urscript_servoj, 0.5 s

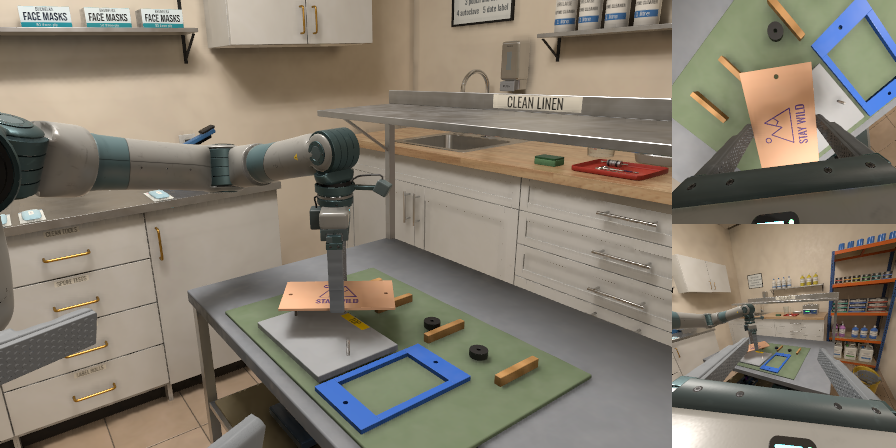R joints -5 41 42 142 -71 65 -8, 419 -284 310, 58 81 -7, 79 -58 -21, 128. L joints 68 53 -63 110 -100 103 45, 567 320 83, 0 0 -100, -13 -99 0, 115. Torso joints 694. Base. Camera 514 -543 479, 6 95 -30, 100 -7 -4
servoj([-0.0819, 0.7133, 0.7265, 2.4763, -1.2321, 1.1411, -0.1370]) # right
rq_move(0) # right
servoj([1.1805, 0.9171, -1.0990, 1.9119, -1.7477, 1.7920, 0.7931]) # left
rq_move(25) # left
set_torso([0.694])
set_base([0.000, 0.000, 0.0000])

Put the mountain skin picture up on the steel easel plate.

servoj([1.1964, 0.8885, -1.1449, 2.0527, -1.7281, 1.7907, 0.0944]) # left
rq_move(45) # left
set_base([0.000, 0.000, -0.0005])
